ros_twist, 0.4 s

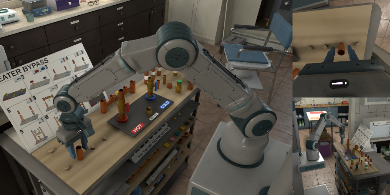R 546 315 51, 0 0 -100, 11 99 0, 42. Base. Camera 55 705 696, 41 -71 -58, -86 -51 2

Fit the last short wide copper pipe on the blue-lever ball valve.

twist: {linear: {x: 0.001, y: -0.002, z: -0.003}, angular: {x: 0.00, y: 0.00, z: 0.00}}
gripper: {position: 0.002}
cmd_vel: {linear: {x: 0.000, y: 0.000}, angular: {z: 0.000}}
